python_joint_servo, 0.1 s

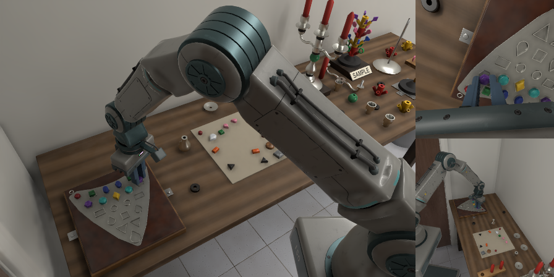R joints 25 50 -12 91 15 40 -13, 533 -308 56, 1 0 -100, 53 85 0, 16. Torso joints 518. Base. Camera 381 229 746, -4 -70 -71, -100 3 2
arm.servo_j([0.431, 0.876, -0.216, 1.594, 0.267, 0.696, -0.222])
arm.gripper.move(0.016)
torso.move(0.518)
base.move(0.000, 0.000, 0.000)

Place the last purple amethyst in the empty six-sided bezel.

arm.servo_j([0.433, 0.887, -0.214, 1.594, 0.272, 0.684, -0.219])
arm.gripper.move(0.000)
